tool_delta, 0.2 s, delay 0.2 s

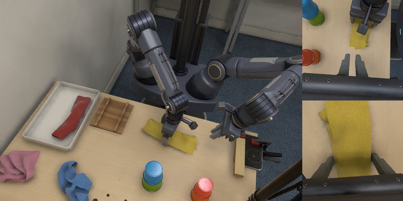R 138 974 628, 0 100 0, -46 0 -89, 90. L 281 817 538, -41 90 13, 31 0 95, 13. Base. Camera 988, 4 76 64, 100 -6 0

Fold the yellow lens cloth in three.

R500500501500500500494 B500500500
